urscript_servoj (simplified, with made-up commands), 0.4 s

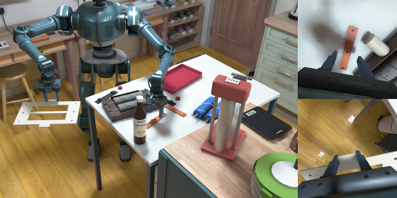R joints 95 35 -107 79 -83 77 -141, 546 -210 109, 1 0 -100, -5 100 0, 49. L joints 65 39 -61 61 -113 91 -24, 576 344 53, 1 0 -100, -65 -76 0, 59. Torso joints 406. Base. Camera 1941 279 1099, -82 2 -57, 1 100 2
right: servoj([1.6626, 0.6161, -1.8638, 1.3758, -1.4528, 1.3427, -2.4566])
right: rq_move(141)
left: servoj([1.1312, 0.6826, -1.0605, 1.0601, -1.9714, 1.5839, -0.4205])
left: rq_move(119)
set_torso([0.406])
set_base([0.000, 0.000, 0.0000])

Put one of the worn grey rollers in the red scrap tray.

right: servoj([1.6648, 0.6187, -1.8636, 1.3810, -1.4559, 1.3403, -2.4534])
right: rq_move(164)
left: servoj([1.1991, 0.7069, -1.0051, 1.2978, -1.9350, 1.7786, -0.3516])
set_base([0.000, 0.000, -0.0004])
